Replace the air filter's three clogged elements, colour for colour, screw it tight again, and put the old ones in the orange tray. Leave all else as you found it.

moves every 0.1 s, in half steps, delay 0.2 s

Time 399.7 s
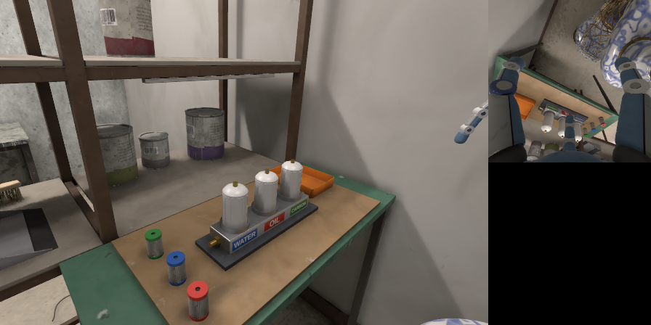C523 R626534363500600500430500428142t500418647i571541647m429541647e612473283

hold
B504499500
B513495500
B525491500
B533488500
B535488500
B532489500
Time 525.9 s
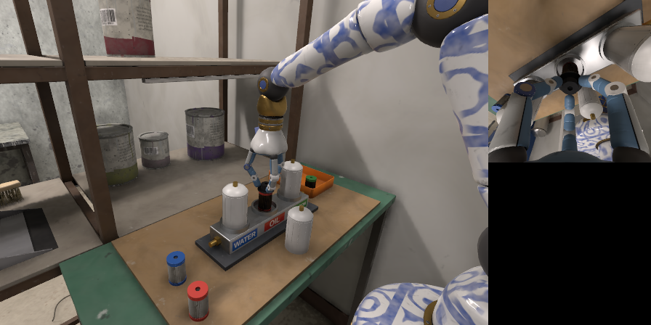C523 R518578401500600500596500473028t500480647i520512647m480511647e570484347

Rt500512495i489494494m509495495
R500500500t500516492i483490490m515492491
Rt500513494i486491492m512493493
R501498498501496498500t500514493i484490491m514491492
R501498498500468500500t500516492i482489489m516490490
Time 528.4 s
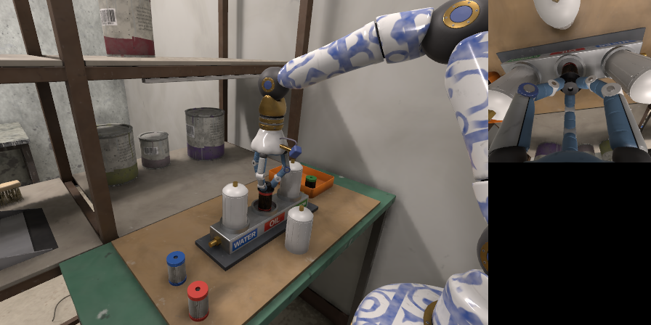C523 R518578402500600500402500481020t500483646i517510646m485509646e584489362

R498496499500390503500
R498496499499390502500e522522528
R498496499500394500500
R498496499502404501500
R498496499502418501500
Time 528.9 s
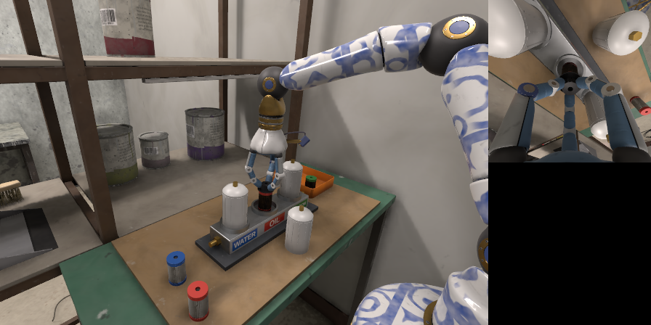C523 R518578402500600499465499406020t500483646i517510646m485509646e589495369

R498496499500452500500
R498496499500484500500
hold
hold
R500496500500504500500t500508496i490492494m509494495
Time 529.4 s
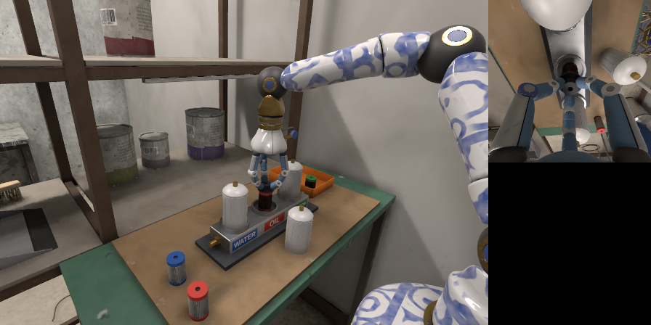C523 R518578402500600500513500401020t500483646i517510646m485509646e591498373

R500496500500508500500t500501500i499500500m501500500
R500496500500518500500t500499500i501500500m499500500
R501498498500532500500t500499500i501501500m498501500e499496494
R501500498500564500500t500498499i501501499
R501500498498594499500t500498499i502502499m498500499
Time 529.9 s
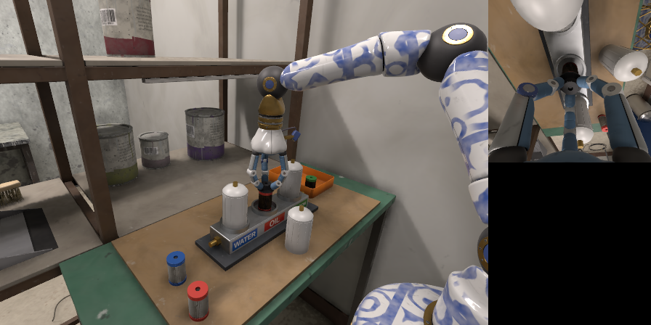C523 R518577402500600500503500400024t500481647i519511647m484510647e591497372

R501500498498608499500t500494500m496502500
R501500498500610500500i502501500m496502500
R503500500500610500500e485480477
R500498500498612499500t500499500
R502498501498612499500
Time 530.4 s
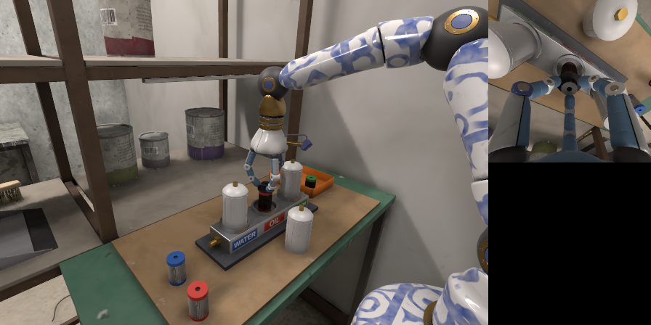C523 R518578402500600500424500435033t500475647i521513646m479512646e587492366

R500500500500610500500t500501500
R500500500500610500500
R500500500498610499500e484492481
R500498500498610499500
R500498500500610500500
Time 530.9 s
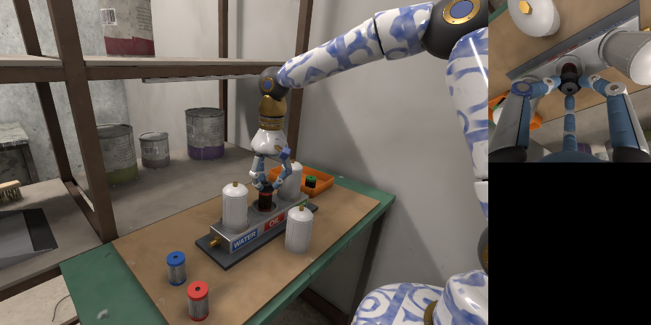C523 R518577402500600500406500533033t500476647i521512646m479512646e582488360

R500500500500610500500
R500500500500610500500
R500500500498608499500e487496488
R500498500498610499500
R500500500500612500500
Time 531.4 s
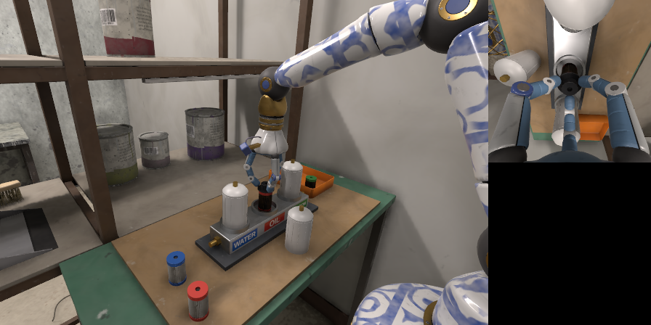C523 R518577402500600500479500598033t500476647i521512646m479512646e577486354

R500500500501612498500
R500500500501610498500
R500498500500610500500
R501498498500610500500e492498491
R500500500500608500500
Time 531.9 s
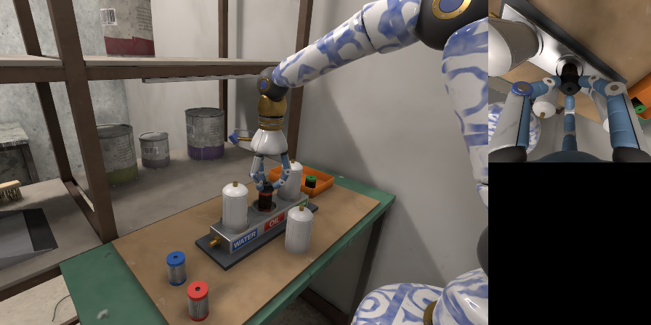C523 R518577402500600500574500567033t500476647i521512646m479512646e573485350

R500500500500604500500
R500500500498592499500
R500500500498556499500
R502500501500520500500
hold
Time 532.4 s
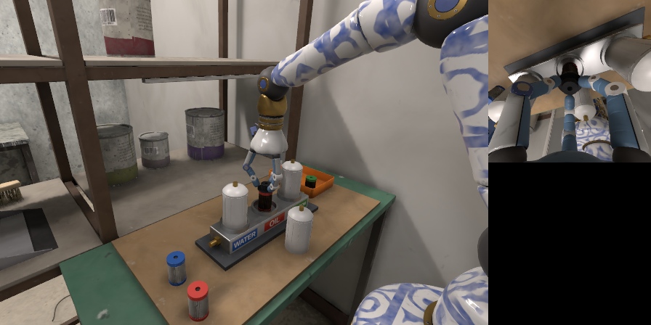C523 R518577402500600500598500482033t500476647i521512646m479512646e570484348

hold
R500500500500506500500t500503500i499499500m502499500
R500500500500512500500t500505500i497498500m504498500
R500500500500510500500t500505500
R500500500501498498500t500505500i497498500m504498500
